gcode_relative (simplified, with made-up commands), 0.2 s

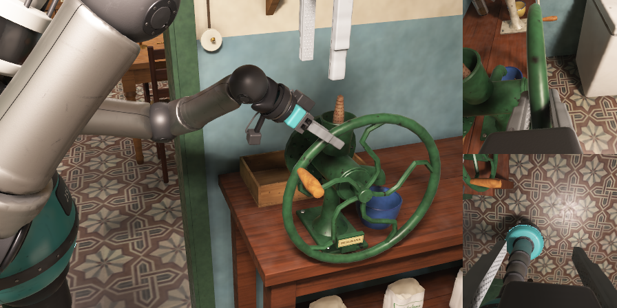R 441 -108 584, 0 0 -100, 0 -100 0, 80. L 588 115 345, 79 2 -62, 1 -100 -2, 20. Camera 195 -621 743, 21 86 -46, 97 -25 -3

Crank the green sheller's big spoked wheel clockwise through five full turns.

T2 G91 G1 X41.7 Y-0.4 Z17.0 A-0.3 B2.6 C-0.3 S0.0
